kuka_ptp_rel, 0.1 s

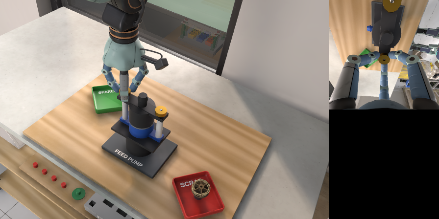R joints 15 12 96 3 61 -165, 452 -118 200, 1 0 -100, -86 52 -1, 24, tips 0 -20 146, 18 10 146, -17 10 146. Torso joints 166. Camera -19 -392 689, 67 24 -71, 41 -91 9

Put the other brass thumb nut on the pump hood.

PTP_REL {A1 -0.01, A2 0.06, A3 -0.31, A4 -0.02, A5 0.25, A6 0.03}
GRIP(27.9)
